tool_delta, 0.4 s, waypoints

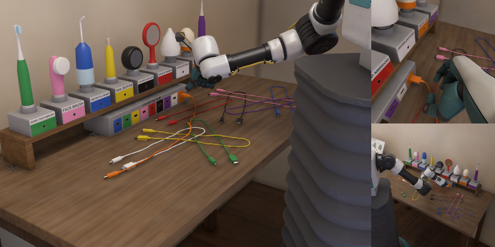R 19 459 1440, -42 87 27, 55 0 83, 13, tips 17 27 107, 17 67 108, 6 44 74, -10 40 66, -22 39 60. Base. Camera 533, 0 38 93, 100 1 0

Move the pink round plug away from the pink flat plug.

R500498500500500500501t500500500i500500500m500500500r500500499l501500499
